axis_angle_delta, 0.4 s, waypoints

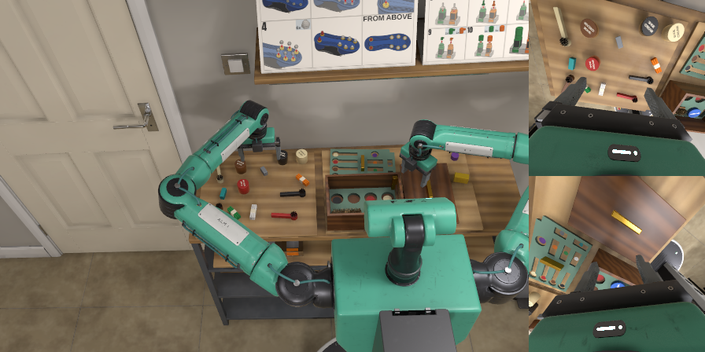R 547 -138 141, 0 0 -100, -76 -65 0, 70. L 618 366 197, 0 0 -100, 0 -100 0, 110. Base. Camera -534 214 1637, 59 8 -80, 1 -100 -9

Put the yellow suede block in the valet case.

right position: 4.5 -13.2 -4.3; rotation: -0.01 0.00 1.00 24.2
left position: 0.0 -0.1 0.0; rotation: 0.53 0.83 0.17 0.1
